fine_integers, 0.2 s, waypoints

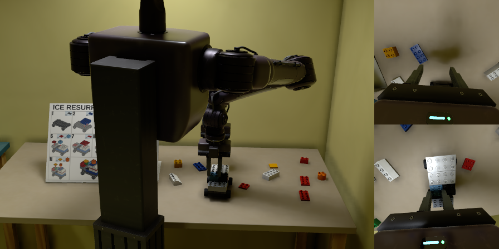R 351 -80 82, 0 0 -100, 25 -97 0, 24. L 519 -23 78, 0 0 -100, 25 -97 0, 67. Base. Camera -1073 -580 852, 86 36 -36, 39 -92 0
35098,-7981,8242,31156,3975,27,2447,51902,-2341,7782,-31156,-3893,-14,6681,0,0,0

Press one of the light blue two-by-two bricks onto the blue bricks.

35137,-7918,8275,31157,3948,9,3990,51906,-2320,7781,-31154,-3896,-16,6681,-4,-3,-2
